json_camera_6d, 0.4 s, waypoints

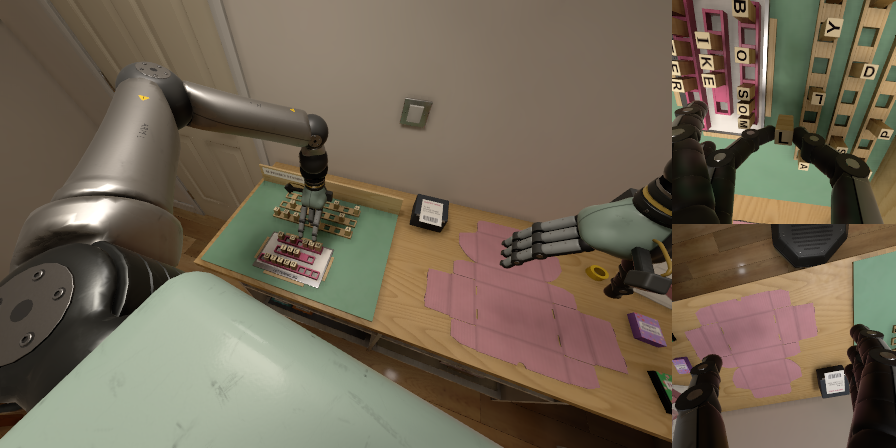R 367 74 367, 0 61 79, -88 -37 28, 126, tips 0 -75 145, 23 74 147, 0 74 147, -23 74 147. L -65 -18 761, -2 65 76, 31 -71 62, 13, tips 0 16 145, 23 -82 143, 0 -14 146, -23 -81 144. Base. Head 28 53. Camera 712, 0 -60 -80
{"right": {"position": [0.367, 0.074, 0.367], "rotation": [-0.469, 0.702, -0.536, -0.883, -0.373, 0.284], "gripper": 0.126, "thumb": [0.000, -0.075, 0.145], "index": [0.023, 0.074, 0.147], "middle": [0.000, 0.074, 0.147], "ring": [-0.023, 0.074, 0.147]}, "left": {"position": [-0.065, -0.018, 0.761], "rotation": [-0.949, -0.254, 0.188, 0.315, -0.715, 0.624], "gripper": 0.013, "thumb": [0.000, 0.016, 0.145], "index": [0.023, -0.082, 0.143], "middle": [0.000, -0.014, 0.146], "ring": [-0.023, -0.081, 0.144]}, "base": [0.000, 0.000, 0.000], "head": [0.488, 0.919]}

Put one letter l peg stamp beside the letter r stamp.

{"right": {"position": [0.367, 0.074, 0.366], "rotation": [-0.469, 0.702, -0.536, -0.883, -0.373, 0.284], "gripper": 0.126, "thumb": [0.000, -0.075, 0.145], "index": [0.023, 0.074, 0.147], "middle": [0.000, 0.074, 0.147], "ring": [-0.023, 0.074, 0.147]}, "left": {"position": [-0.080, 0.045, 0.714], "rotation": [-0.425, -0.727, 0.539, 0.903, -0.297, 0.311], "gripper": 0.000, "thumb": [0.000, 0.008, 0.142], "index": [0.023, -0.078, 0.144], "middle": [0.000, -0.002, 0.141], "ring": [-0.023, -0.078, 0.145]}, "base": [0.000, 0.000, 0.000], "head": [0.487, 0.919]}
